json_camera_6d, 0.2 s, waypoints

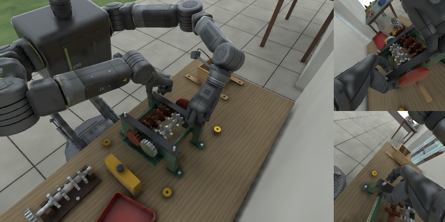R -38 -61 769, -4 66 75, 62 -58 53, 37, tips 15 21 125, 24 72 125, 6 72 125, -10 40 66, -22 39 60. L 98 22 699, -4 65 76, 62 -58 53, 36, tips 15 -21 124, 24 -72 126, 6 -72 125, -10 -40 66, -21 -40 59. Base. Camera 1455, 3 -65 -76
{"right": {"position": [-0.038, -0.061, 0.769], "rotation": [-0.785, -0.487, 0.383, 0.619, -0.577, 0.533], "gripper": 0.037, "thumb": [0.015, 0.021, 0.125], "index": [0.024, 0.072, 0.125], "middle": [0.006, 0.072, 0.125], "ring": [-0.010, 0.040, 0.066], "little": [-0.022, 0.039, 0.060]}, "left": {"position": [0.098, 0.022, 0.699], "rotation": [-0.784, -0.490, 0.381, 0.619, -0.576, 0.533], "gripper": 0.036, "thumb": [0.015, -0.021, 0.124], "index": [0.024, -0.072, 0.126], "middle": [0.006, -0.072, 0.125], "ring": [-0.010, -0.040, 0.066], "little": [-0.021, -0.040, 0.059]}, "base": [0.000, 0.000, 0.000]}

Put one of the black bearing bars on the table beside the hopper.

{"right": {"position": [-0.038, -0.059, 0.772], "rotation": [-0.784, -0.488, 0.384, 0.619, -0.577, 0.532], "gripper": 0.037, "thumb": [0.015, 0.021, 0.125], "index": [0.024, 0.072, 0.125], "middle": [0.006, 0.072, 0.125], "ring": [-0.010, 0.040, 0.065], "little": [-0.021, 0.039, 0.060]}, "left": {"position": [0.099, 0.026, 0.704], "rotation": [-0.783, -0.488, 0.385, 0.620, -0.575, 0.533], "gripper": 0.036, "thumb": [0.015, -0.021, 0.124], "index": [0.024, -0.072, 0.125], "middle": [0.006, -0.072, 0.125], "ring": [-0.010, -0.040, 0.065], "little": [-0.021, -0.040, 0.059]}, "base": [0.000, 0.000, 0.000]}
